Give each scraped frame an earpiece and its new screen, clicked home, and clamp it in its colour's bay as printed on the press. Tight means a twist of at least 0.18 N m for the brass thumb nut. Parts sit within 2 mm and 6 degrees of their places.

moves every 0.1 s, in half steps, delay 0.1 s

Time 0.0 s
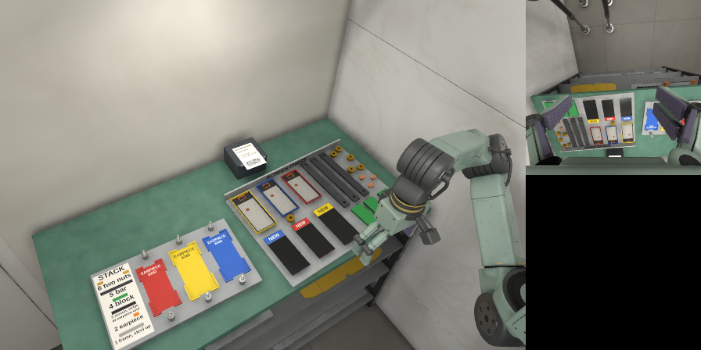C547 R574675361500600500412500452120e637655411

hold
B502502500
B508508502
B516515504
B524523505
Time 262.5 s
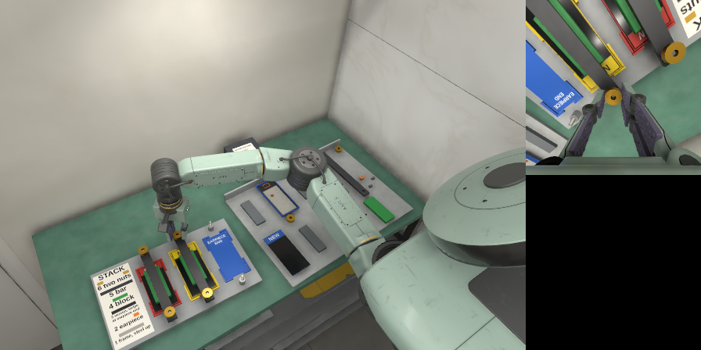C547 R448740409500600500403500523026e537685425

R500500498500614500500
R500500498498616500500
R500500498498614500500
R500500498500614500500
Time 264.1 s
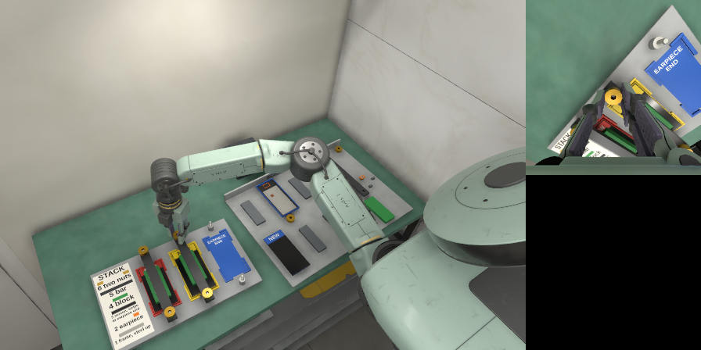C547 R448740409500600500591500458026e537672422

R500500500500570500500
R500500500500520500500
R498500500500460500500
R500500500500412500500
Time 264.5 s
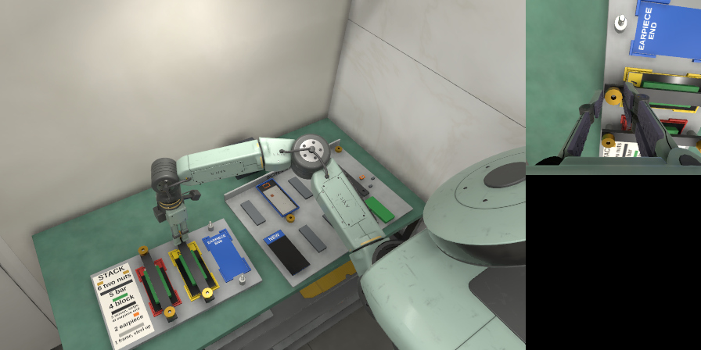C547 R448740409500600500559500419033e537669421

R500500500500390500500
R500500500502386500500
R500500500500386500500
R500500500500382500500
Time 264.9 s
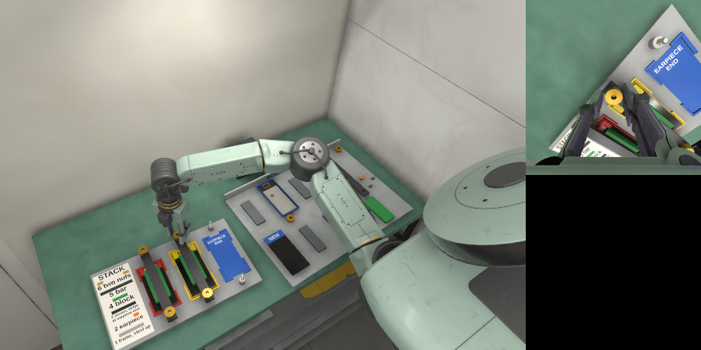C547 R448740409500600500597500477033e537673422

R500502500500384500500
R500502498500386500500
R500500498500386500500
R500500500500384500500
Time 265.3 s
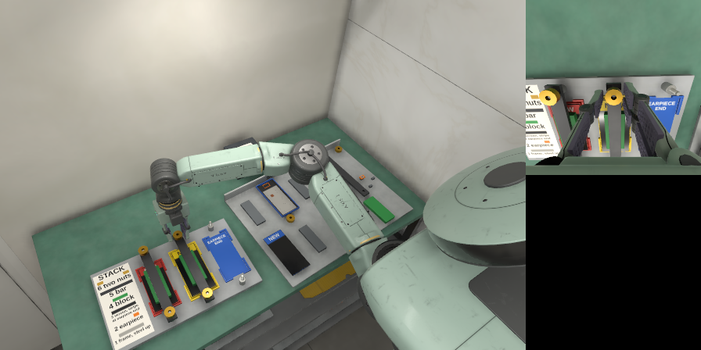C547 R448740409500600500582500557033e537677423

R502500500500386500500
R502500500500386500500
R500500500500384500500
R500500500500382500500
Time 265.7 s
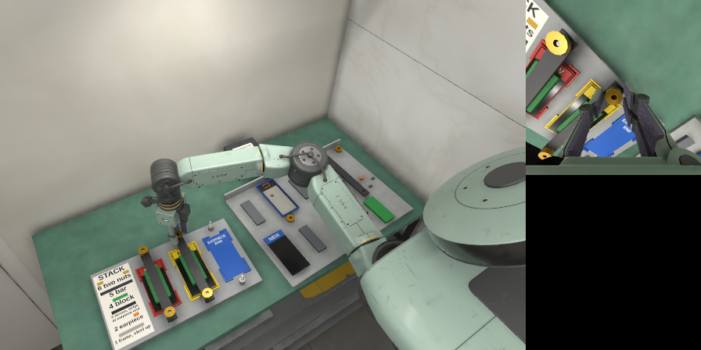C547 R448740409500600500514500599033e537680424

R500500500500386500500
R500500500500386500500
R502500500500386500500
R500500500500386500500
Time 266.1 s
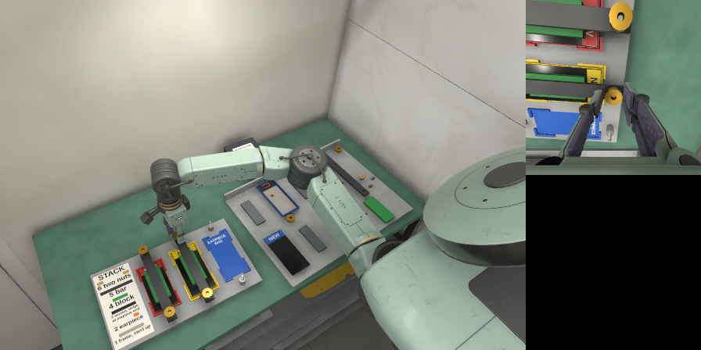C547 R448740409500600500435500576033e537683425

R500500500500386500500
R500500500500384500500
R500500502500384500500
R500500502500388500500
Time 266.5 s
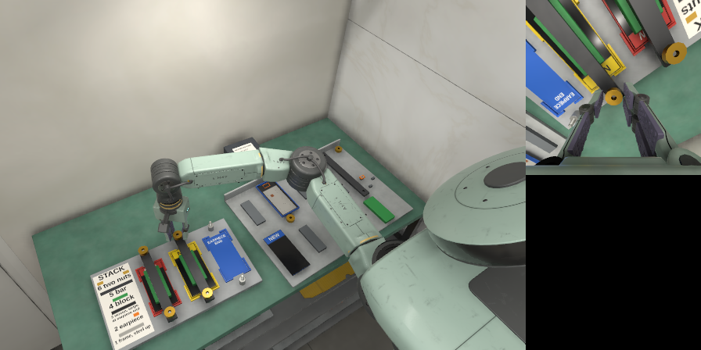C547 R448740409500600500400500502033e537685426

R500500500500386500500
R500500500500384500500
R500500500500384500500
R500500500500394500491
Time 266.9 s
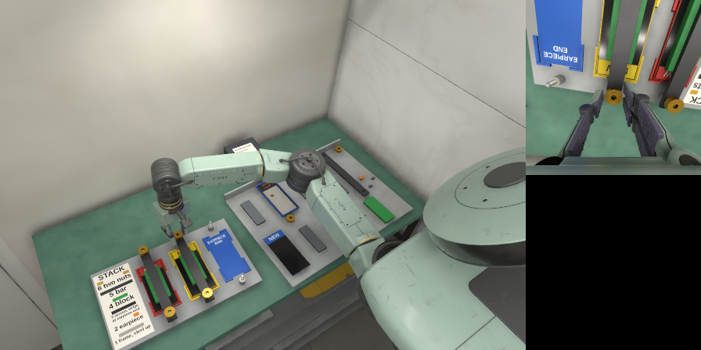C547 R448740409500600500431500428033e537687426

R498500500500428500500
R500500500500472500500
hold
hold
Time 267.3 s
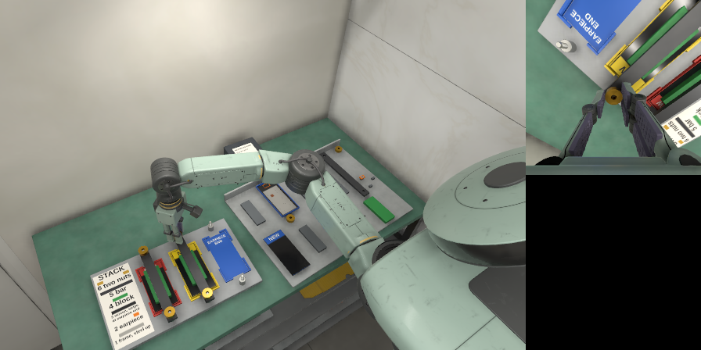C547 R448740409500600500476500403026e537688426

hold
hold
R500502500500546500500
R500502500500592500500
R500502500500612500500
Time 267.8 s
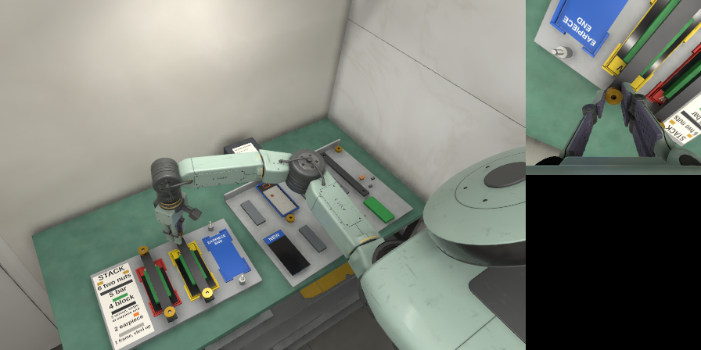C547 R448740409500600500455500410026e537688426

R500502500500614500500
R500502498500616500500
R500502498500616500500e500500500
R500502498498614500500
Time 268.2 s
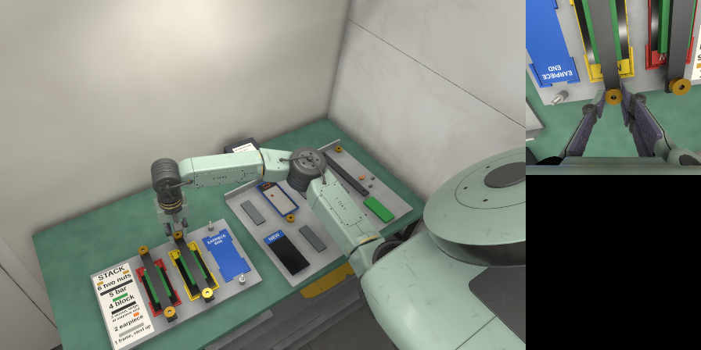C547 R448740409500600500404500473026e537686426

R500502498498614500500
R500502498500614500500
R500502498500616500500
R500502500500614500500
